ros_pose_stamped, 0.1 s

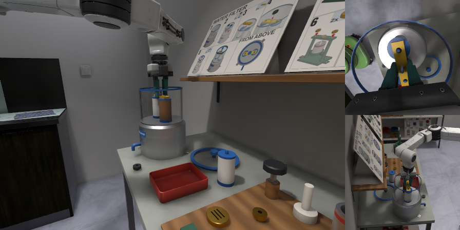R 864 4 253, 0 0 -100, 99 -13 0, 25. Camera 522 -630 321, 52 83 -22, 84 -53 -3
pose: {position: {x: 0.8639, y: 0.0044, z: 0.2528}, orientation: {x: -0.750, y: -0.661, z: 0.000, w: 0.001}}
gripper: {position: 0.0253}

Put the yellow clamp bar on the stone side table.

pose: {position: {x: 0.8631, y: 0.0045, z: 0.2653}, orientation: {x: -0.750, y: -0.662, z: 0.000, w: 0.001}}
gripper: {position: 0.0000}
